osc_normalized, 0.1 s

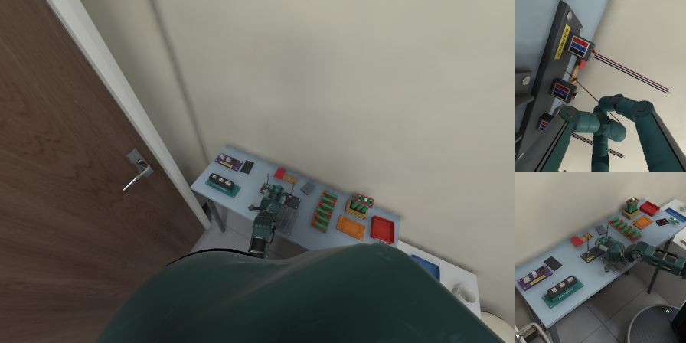R 388 -364 77, 56 -82 -12, -1 -15 99, 8, tips 0 22 117, 6 3 149, -7 4 151. Base. Head -35 55. Camera 89 -41 824, 47 -33 -82, -57 -82 0

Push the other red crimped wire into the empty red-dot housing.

[0.011, 0.009, -0.001, -0.014, 0.018, 0.049, 1.00, 0.000, 0.000, 0.007, 0.000, 0.000, 0.000, 0.000, 0.000, 0.000, 0.000, 0.000, 0.000, 0.000, 0.000]
